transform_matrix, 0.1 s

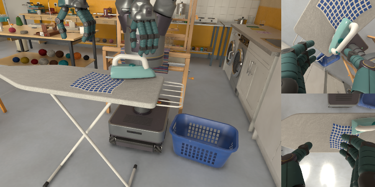R 632 -269 1125, 1 1 -100, 0 100 1, 118, tips 0 -82 232, 37 64 234, 0 64 234, -37 64 234. L 624 108 1088, 0 0 -100, -74 -68 0, 120, tips 0 82 232, 37 -66 235, 0 -66 235, -37 -66 235. Camera 1642 344 1340, -87 -19 -46, -23 97 3
right matrix: -1.000 0.000 0.006 0.632 0.000 1.000 0.006 -0.269 -0.006 0.006 -1.000 1.125; gripper: 0.118; thumb: 0.000 -0.082 0.232; index: 0.037 0.064 0.234; middle: 0.000 0.064 0.234; ring: -0.037 0.064 0.234
left matrix: 0.677 -0.736 0.002 0.624 -0.736 -0.677 0.003 0.108 -0.001 -0.003 -1.000 1.088; gripper: 0.120; thumb: 0.000 0.082 0.232; index: 0.037 -0.066 0.235; middle: 0.000 -0.066 0.235; ring: -0.037 -0.066 0.235

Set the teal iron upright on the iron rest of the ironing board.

right matrix: -1.000 0.001 0.000 0.633 0.001 1.000 -0.001 -0.268 0.000 -0.001 -1.000 1.125; gripper: 0.096; thumb: 0.000 -0.070 0.232; index: 0.037 0.052 0.234; middle: 0.000 0.052 0.234; ring: -0.037 0.052 0.234
left matrix: 0.546 -0.838 0.001 0.603 -0.838 -0.546 0.003 0.090 -0.002 -0.003 -1.000 1.080; gripper: 0.100; thumb: 0.000 0.071 0.232; index: 0.037 -0.054 0.235; middle: 0.000 -0.054 0.235; ring: -0.037 -0.054 0.235
